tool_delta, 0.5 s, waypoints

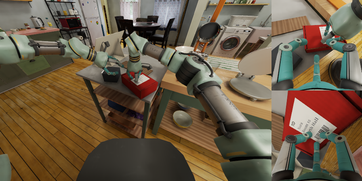R -4 355 515, 1 98 21, -76 14 -63, 27, tips 0 -23 147, 17 9 145, -20 11 147. L -109 280 531, 75 58 32, 64 -50 -59, 60, tips 0 38 146, 33 -19 147, -33 -19 147. Base. Head 0 42. Camera 1285, 0 67 74, 100 0 0

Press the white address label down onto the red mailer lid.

R501505506500501500519t500500500i523517506m500500500 L500500500500501500501t500500500i499500500m500500500 B500500500 E503499
